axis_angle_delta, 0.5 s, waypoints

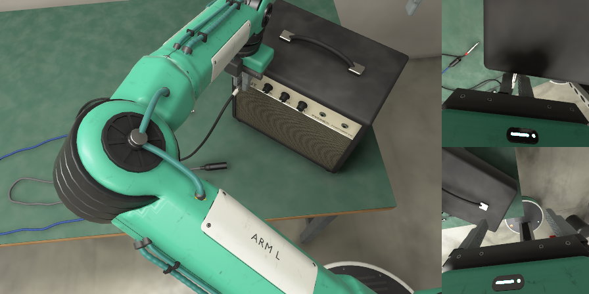R 580 28 434, 0 0 -100, 0 -100 0, 110. L 597 368 239, 0 0 -100, -63 -78 0, 11. Camera 144 432 880, 43 -1 -90, -9 -100 -3

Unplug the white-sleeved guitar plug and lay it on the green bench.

right position: -0.3 0.2 0.2; rotation: 0.03 -0.93 0.35 0.2
left position: -3.9 3.1 0.0; rotation: 0.42 0.89 0.18 0.5; gripper: 0.0
